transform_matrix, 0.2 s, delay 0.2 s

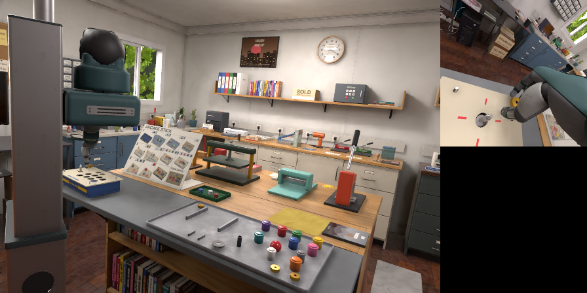R 143 627 82, 0 0 -100, 15 99 0, 17, tips 15 25 124, 15 69 126, 7 43 74. Base. Camera -138 -836 452, 58 80 -16, 82 -57 9
matrix: -0.988 0.152 0.003 0.143 0.152 0.988 0.002 0.627 -0.003 0.002 -1.000 0.082; gripper: 0.017; thumb: 0.015 0.025 0.124; index: 0.015 0.069 0.126; middle: 0.007 0.043 0.074
base: 0.000 0.000 0.000

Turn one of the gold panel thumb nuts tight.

matrix: -0.982 0.191 0.001 0.167 0.191 0.982 0.004 0.621 -0.001 0.004 -1.000 0.082
